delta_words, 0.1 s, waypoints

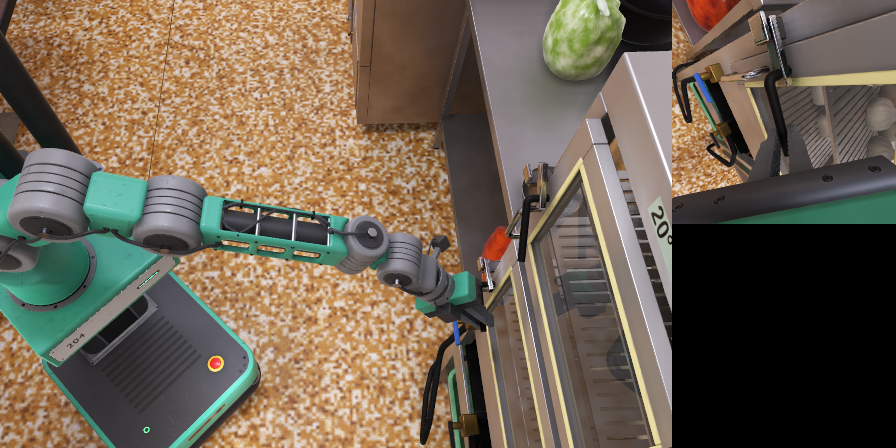R 281 1070 366, 67 73 -15, 73 -68 -1, 12. Camera 1984, 0 88 47, 100 0 0

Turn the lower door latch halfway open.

R right 1 up 1 tipaway 0 close 12
